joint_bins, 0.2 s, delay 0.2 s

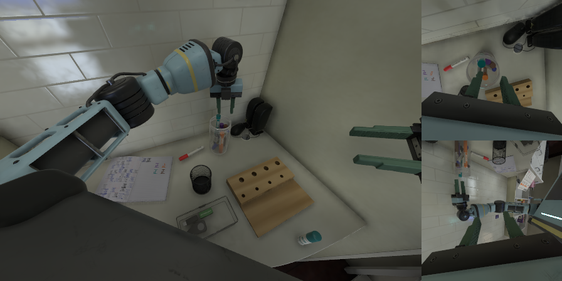R joints 120 76 -91 117 -20 48 -87, 433 -186 372, 6 97 -25, -97 -1 -25, 50. L joints 112 14 -73 56 -102 97 -125, 651 122 229, 5 -5 -100, 25 -97 6, 39. Torso joints 417. Base. Head 19 48. Camera 183 25 572, 63 22 -74, 32 -95 0

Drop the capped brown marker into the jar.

128 128 128 128 128 128 128 115 125 154 129 181 138 133 155 139 128 128 128 128 128 128
